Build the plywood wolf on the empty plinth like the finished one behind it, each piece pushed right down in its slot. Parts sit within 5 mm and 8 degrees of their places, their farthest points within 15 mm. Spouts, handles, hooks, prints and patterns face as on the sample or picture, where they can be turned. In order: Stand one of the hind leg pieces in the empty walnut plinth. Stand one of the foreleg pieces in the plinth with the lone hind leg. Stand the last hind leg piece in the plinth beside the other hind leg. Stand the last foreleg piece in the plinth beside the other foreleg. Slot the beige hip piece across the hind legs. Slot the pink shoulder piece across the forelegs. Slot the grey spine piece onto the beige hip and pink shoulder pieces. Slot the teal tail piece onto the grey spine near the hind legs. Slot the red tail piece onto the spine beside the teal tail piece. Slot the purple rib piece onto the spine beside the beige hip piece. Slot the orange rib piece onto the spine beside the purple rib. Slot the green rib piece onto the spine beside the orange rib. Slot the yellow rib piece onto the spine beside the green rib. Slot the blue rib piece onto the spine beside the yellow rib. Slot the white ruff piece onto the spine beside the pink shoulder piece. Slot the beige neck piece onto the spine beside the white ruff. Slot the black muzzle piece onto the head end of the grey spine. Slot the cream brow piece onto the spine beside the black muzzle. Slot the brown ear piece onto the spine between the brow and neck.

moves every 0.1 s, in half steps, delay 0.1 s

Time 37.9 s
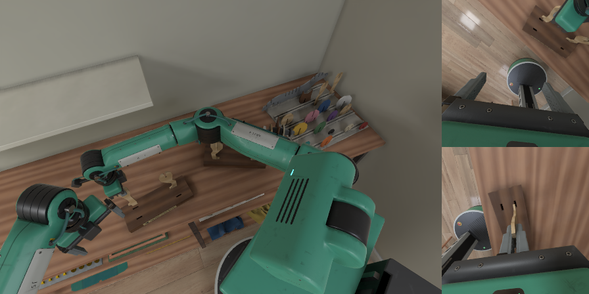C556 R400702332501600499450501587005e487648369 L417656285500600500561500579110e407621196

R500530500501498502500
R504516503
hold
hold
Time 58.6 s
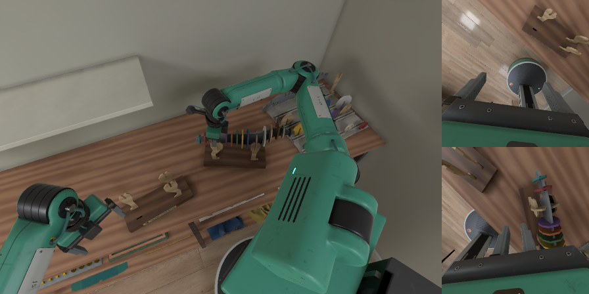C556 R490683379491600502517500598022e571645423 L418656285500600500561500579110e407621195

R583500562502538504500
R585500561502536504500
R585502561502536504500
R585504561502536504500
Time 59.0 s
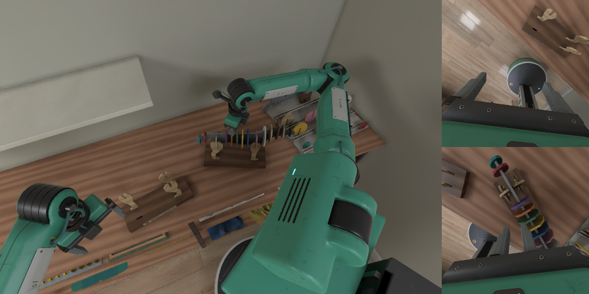C556 R508683393489599506544500590022e597646421 L418656286500600500561500579110e407621196

R586504563502536504500
R586504563504536503500
R585504561504536503500
R585504561504536503500
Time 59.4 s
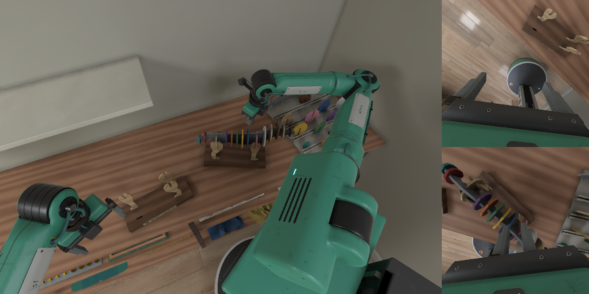C556 R527684407488599511567500574022e622648412 L418656286500600500561500579110e407621196

R585504561503536501500
R585502561504536500500
R585502561505536502500
R584504560504536503500e553502451
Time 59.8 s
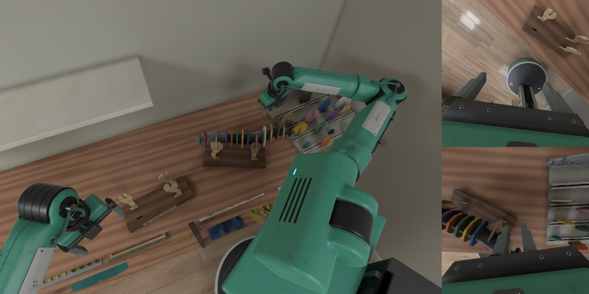C556 R545685421490598516585500553022e640648400 L418656286500600500561500579110e407621196

R585504561504536503500e548506454
R585502561505536502500e539504459
R585502561504536500500e534500462
R586502559504536500500e528500467
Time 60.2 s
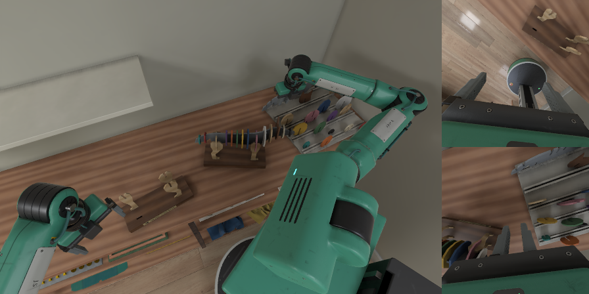C556 R564687435493598521596501528022e651648389 L418656286500600500561500579110e407621196

R586500559504538500500e524500469
R586500559504538500500e519500476
R584502560506536499500e515500481
R584502560506536499500e510498485
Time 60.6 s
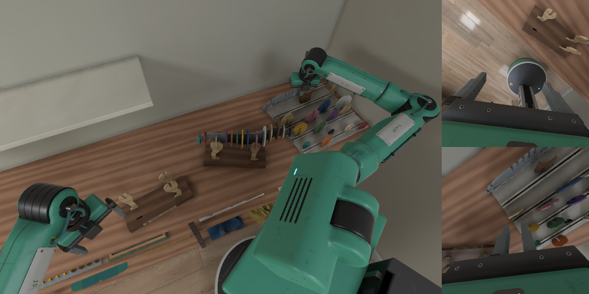C556 R583687448499597524600501500022e657649381 L418656286500600500561500579110e407621196

R583502558504536500500e506498490
R583502558504536498500e503498496
R586504561505536497500e500496500
R582504561505536497500e497498506
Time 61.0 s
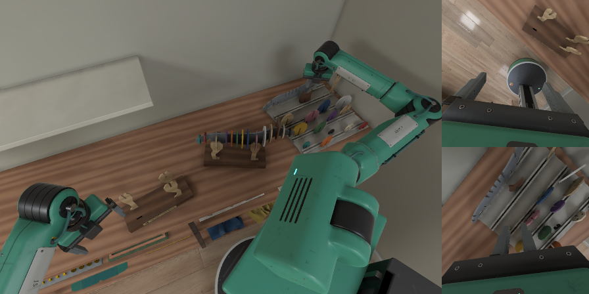C556 R601689462507596526596500473022e659648379 L418656286500600500561500579110e407621196

R582504561505536497500e492500511
R580506562504536498500e487498518
R582508561504536498500e484498522
R580508562505536497500e479498529
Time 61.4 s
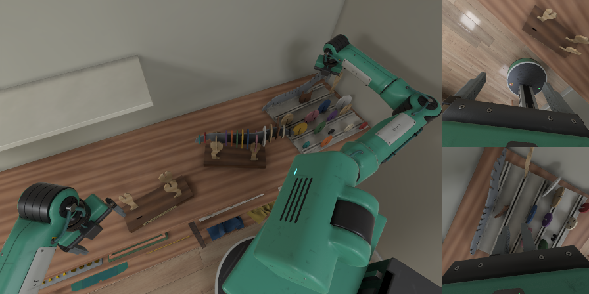C556 R619691476515596525585500448022e658648381 L418656286500600500561500579110e407621196

R579508564505536497500e475502534
R578510565505536497500
R578512565504536495500
R575512564504536495500
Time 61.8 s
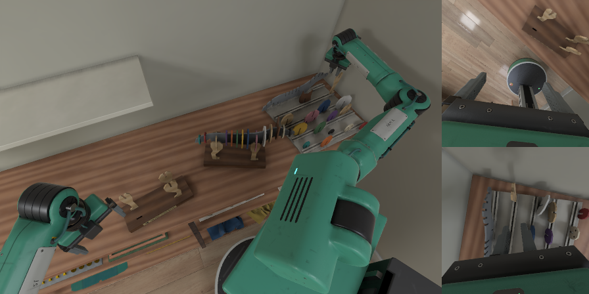C556 R637693490523595522568501426022e652648387 L418656286500600500561500579110e407621196

R570512560503534496500
R558512549504528498500
R539514536504520498500
R521516518
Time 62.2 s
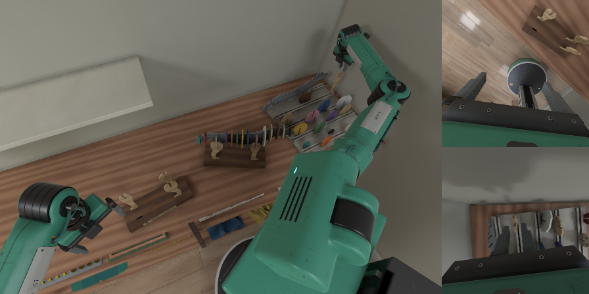C556 R651697502528594517549501413022e642648398 L418656286500600500561500579110e407621196

R505518504501502497500
R501512497
R499502498502500499500
hold
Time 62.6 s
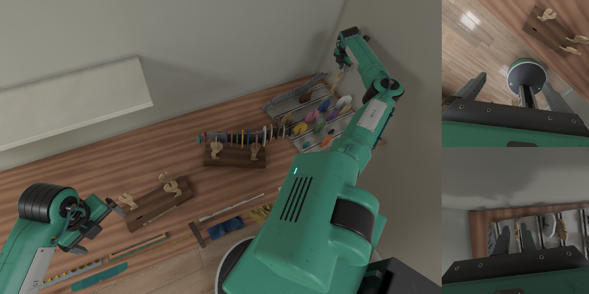C556 R653701504530594516546501411022e638648401 L418656286500600500561500579110e407621196

hold
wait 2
R497496495
R495496496
hold
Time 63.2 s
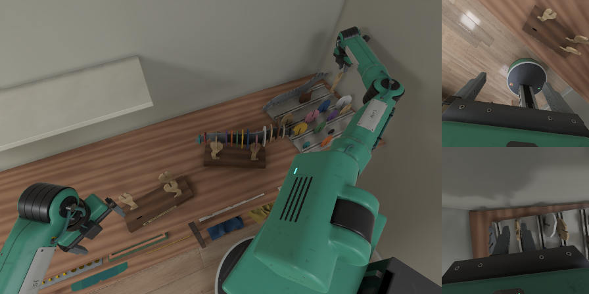C556 R652701504530594517546501411022e639648401 L418656286500600500561500579110e407621196

R498498496
hold
hold
R500514496499502503500
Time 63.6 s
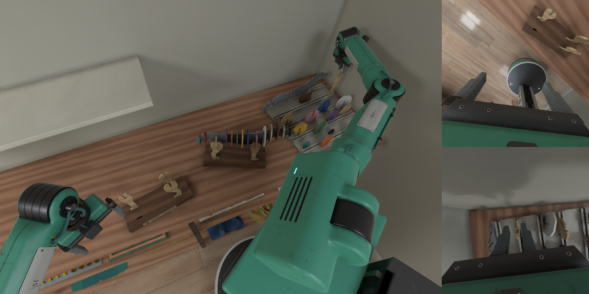C556 R652701504530594517546501411022e639648401 L418656286500600500561500579110e407621196

R502532495
R502546495
R501552497
R501546497
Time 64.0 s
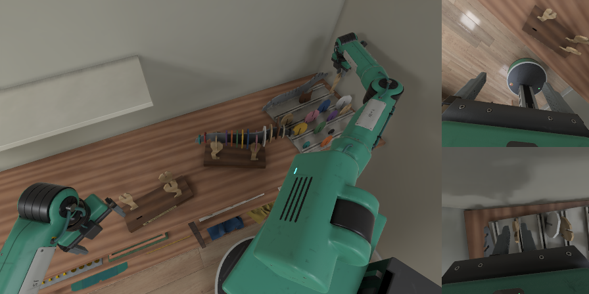C556 R652709503530594516545501411022e638648401 L418656286500600500561500579110e407621196

R501536497
R500518496
hold
hold
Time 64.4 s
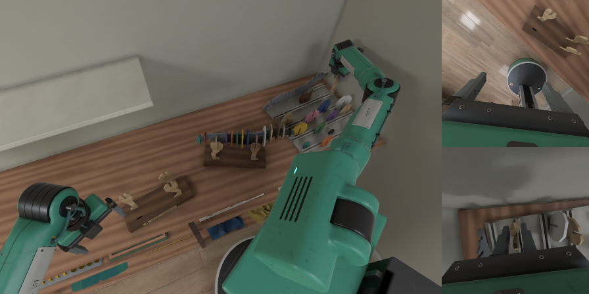C556 R652716503529594516545501411022e637649402 L418656286500600500561500579110e407621196

R501496497500500500478
hold
hold
hold
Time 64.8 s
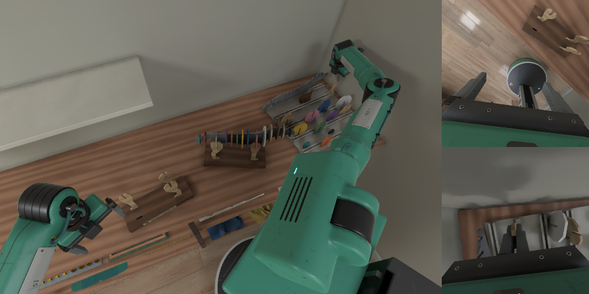C556 R652716503529594516545501411005e637649402 L418656286500600500561500579110e407621196

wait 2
R501478497
R498460496
R489454492502496499500
R476454485502492499500
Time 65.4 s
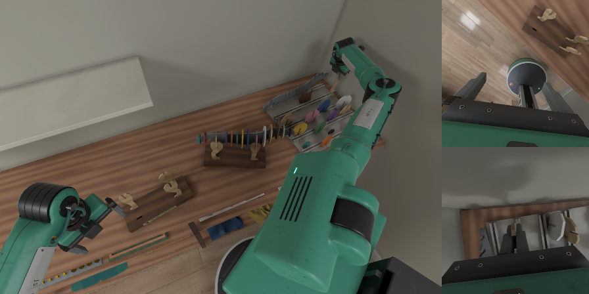C556 R652712503529594516545501411005e638649401 L418656286500600500561500579110e407621196

R455452472503484496500e535498472
R435448460503478494500e544500463
R423446453503474494500
R417448451503470494500
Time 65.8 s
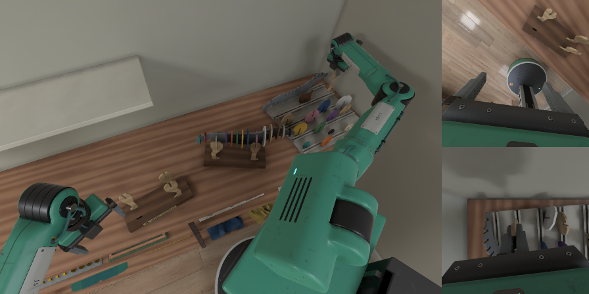C556 R643702498530593522555501417005e646648395 L418656286500600500561500579110e407621196

R415452450503470494500
R412454449504470495500
R411456448504470495500e516502483
R411456448504468498500e511506487
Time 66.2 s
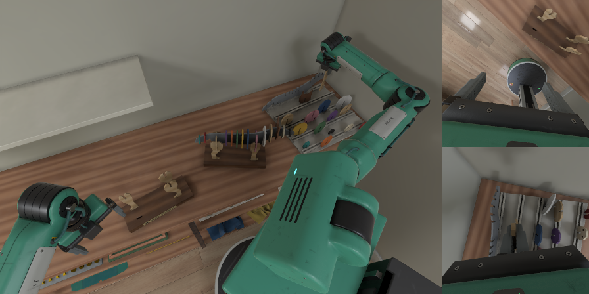C556 R622690487529590533574501433005e653646387 L418656286500600500561500579110e407621196

R412458445502468499500e507506492
R413462442502468499500
R412464440500468500500
R412466440498468501500
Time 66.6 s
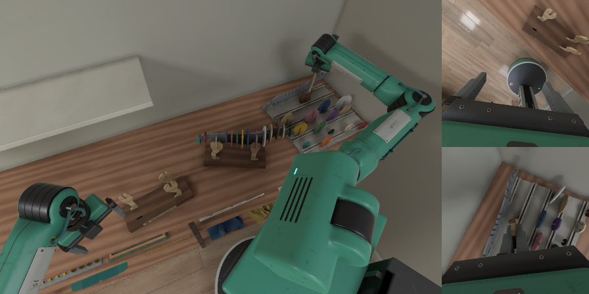C556 R605682476522589541587501450005e654647385 L418656286500600500561500579110e407621196

R409468440498468501500
R410468437496468502500
R412470436496466500500e483508523
R411470434494466501500
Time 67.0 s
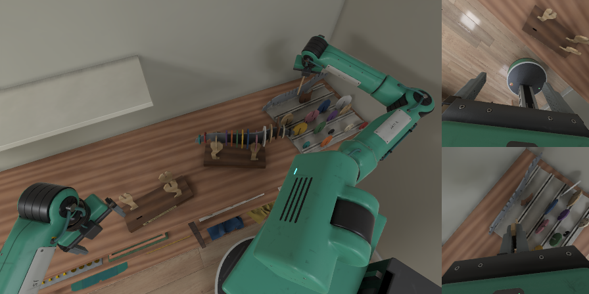C556 R586675464512589544596501472005e654647386 L418656286500600500561500579110e407621196

R411472434494468501500
R412474431494468501500
R411474430492466502500
R412476431491466500500
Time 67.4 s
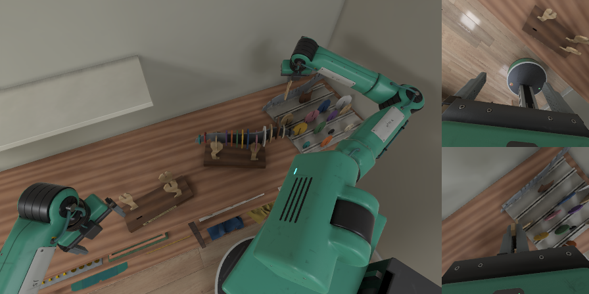C556 R567670449501591543600500497005e648647392 L418656286500600500561500579110e407621196

R414478432493466499500
R413480431493466499500
R412482429493466499500
R412482429496466500500
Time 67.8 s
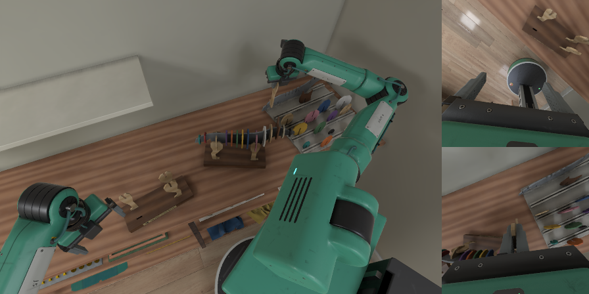C556 R548665435492593537597500522005e638647401 L418656286500600500561500579110e407621196

R413486431496466500500
R412488429496466500500
R413490431497466499500e418490541
R413492431497466499500e414484539
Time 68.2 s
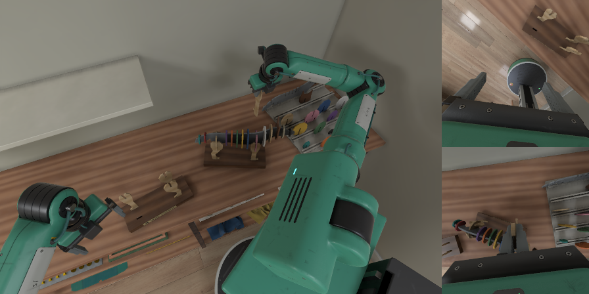C556 R528662420484594530589501546005e623646411 L418656286500600500561500579110e407621196

R413496431497466499500
R412500429498464501500
R412502429501464502500
R413502431501466502500
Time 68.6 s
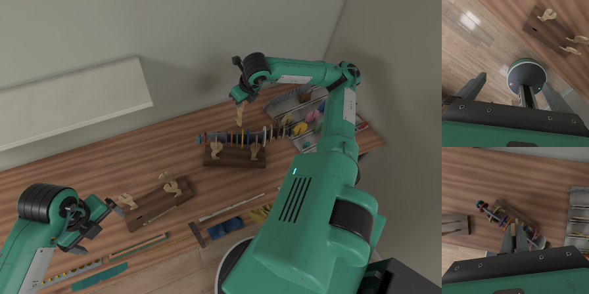C556 R509662405477594524573500568005e604644419 L418656286500600500561500579110e407621196

R412506431501466502500e403496518
R412510433499464503500e403494509
R414512432501464502500
R416512431502466504500
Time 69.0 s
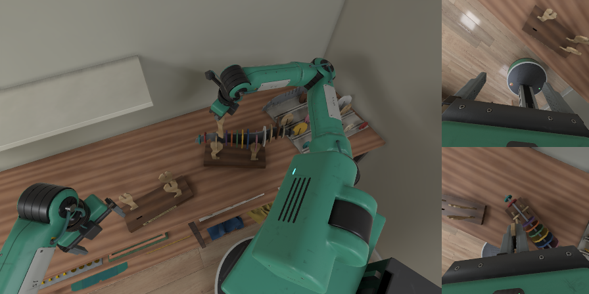C556 R489664390471594518553500585005e582642423 L418656286500600500561500579110e407621196

R415516430500466504500
R415518430499466503500
R416520431499466503500
R419520432499468503500e411510482
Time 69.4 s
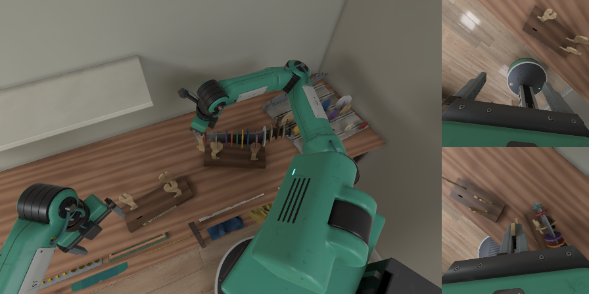C556 R470667375466594510529500596005e560644422 L418656285500600500561500579110e407621196

R420522431499468503500e413506476
R420524431501468502500
R421528433501470502500
R421530433499470503500
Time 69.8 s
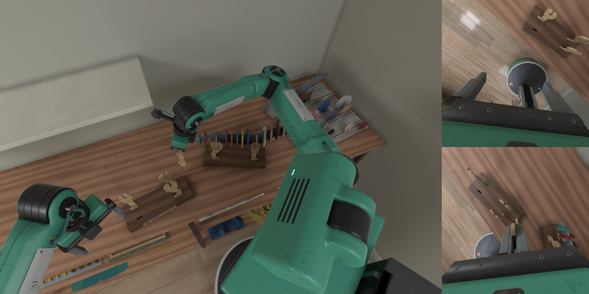C556 R452672360464593501505500600005e541646417 L418656285500600500561500579110e407621196

R423532432499470503500
R427532435500472500500
R427534435500472500500
R425536436500472500500
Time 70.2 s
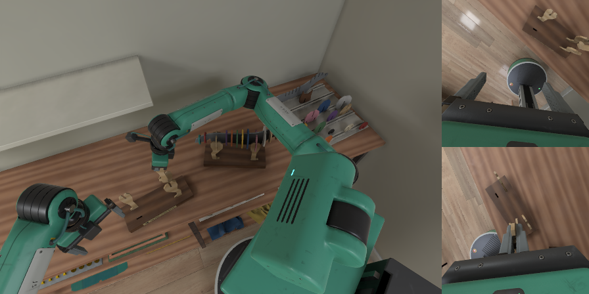C556 R434680345465594493482501598005e523650408 L418656285500600500561500579110e407621196

R428540436500472500500
R430544437500474500500
R431548439499474503500
R433554443499476503500
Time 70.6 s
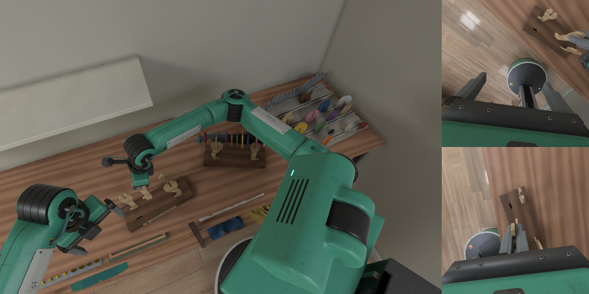C556 R418689331469594486462501593005e507654395 L417656285500600500561500579110e407621196

R446564454500480500500
R461568464500484500500
R480558483501492502500
R496542497
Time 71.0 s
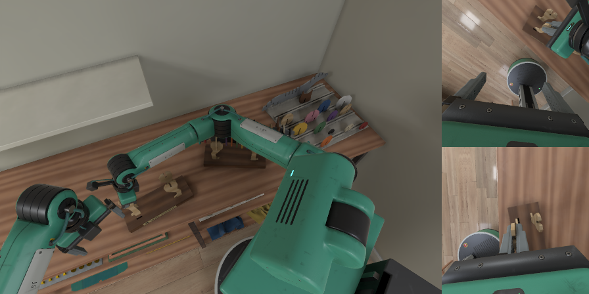C556 R405703320471594481448501585005e497661384 L417656285500600500561500579110e407621196

R504520503
hold
hold
hold
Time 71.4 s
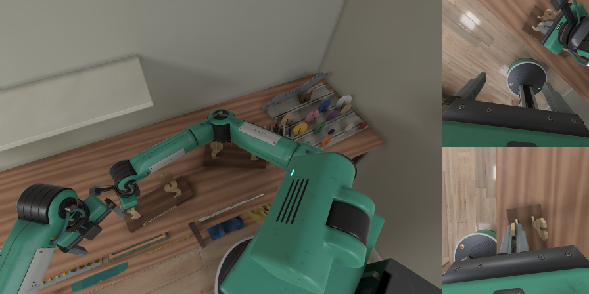C556 R404709319471594481447500585005e497664383 L418656285500600500561500579110e407621196

hold
hold
R506498503
R508498502
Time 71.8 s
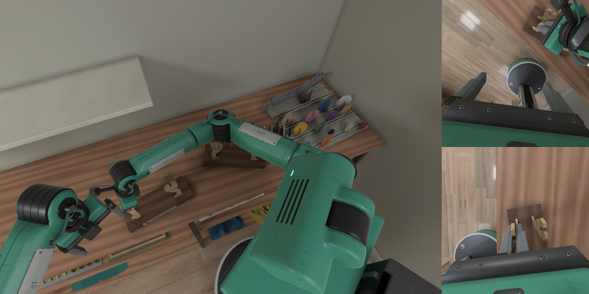C556 R404709319471594481447500585005e497664383 L417656285500600500561500579110e407621196

hold
hold
R501502502
R499506503
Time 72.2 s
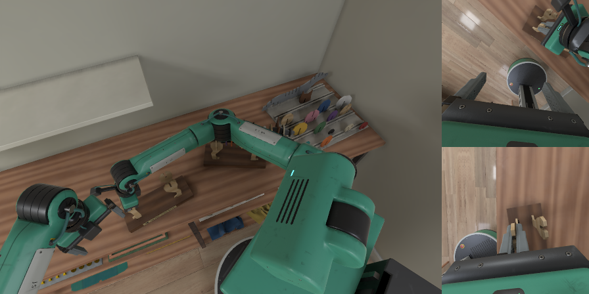C556 R405709320471594481447500585005e497664383 L418656285500600500561500579110e407621196

R499508503
R503508501
R504512498
R502516499
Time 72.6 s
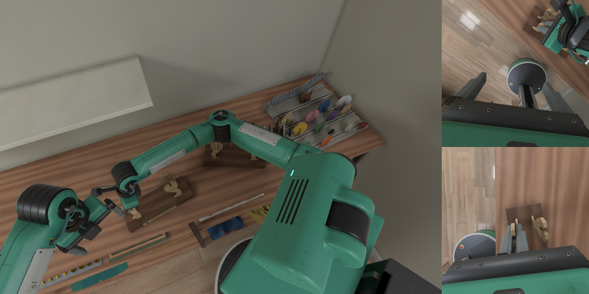C556 R404711320471594481447500585005e497665383 L417656285500600500561500579110e407621196

R502526499
R502534499
R502530499
hold
